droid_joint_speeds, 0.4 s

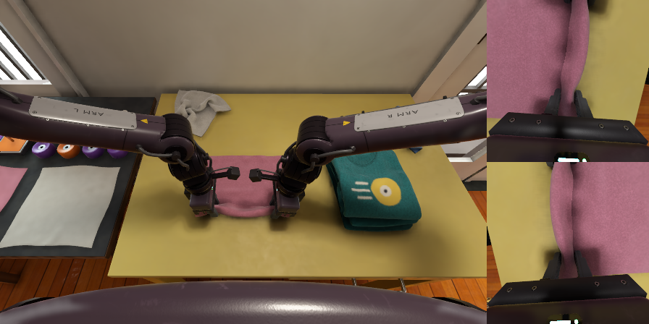R joints 94 33 -123 111 -51 -1 74, 379 -88 798, -7 17 -98, 100 0 -7, 28. L joints 93 32 -122 109 -52 0 75, 384 82 798, -8 -17 -98, -100 0 8, 27. Torso joints 717. Base. Head 0 56. Camera 126 0 1416, 56 0 -83, 0 -100 0

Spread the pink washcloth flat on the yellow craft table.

[-0.04, -0.15, 0.07, -0.42, -0.19, 0.66, -0.12, 0.81, -0.04, -0.15, 0.06, -0.42, -0.20, 0.65, -0.13, 0.81, 0.000, 0.000, 0.000, 0.000, 0.00, 0.00]
